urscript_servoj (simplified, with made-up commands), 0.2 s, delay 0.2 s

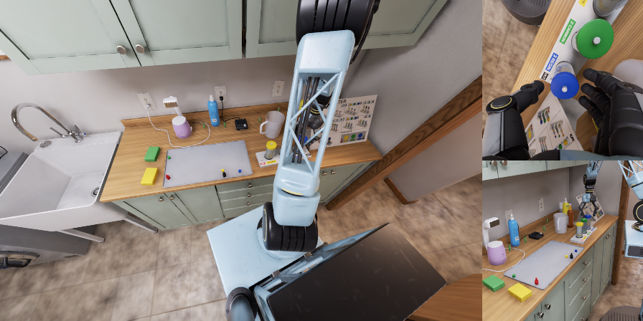R joints 27 28 -25 115 17 41 -78, 448 -425 1056, -1 0 -100, 96 27 -1, 70, tips 0 -48 176, 30 46 178, 0 46 178, -30 46 178. Torso joints 591. Camera 6 173 1733, 53 -24 -81, -41 -91 0
servoj([0.4683, 0.4811, -0.4379, 2.0130, 0.2898, 0.7166, -1.3543])
rq_move(137)
set_thumb([0.000, -0.048, 0.176])
set_index([0.030, 0.046, 0.178])
set_middle([0.000, 0.046, 0.178])
set_ring([-0.030, 0.046, 0.178])
set_torso([0.591])

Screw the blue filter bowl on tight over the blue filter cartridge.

servoj([0.6276, 0.4598, -0.2446, 2.0079, 0.1592, 0.6965, -1.9887])
rq_move(136)
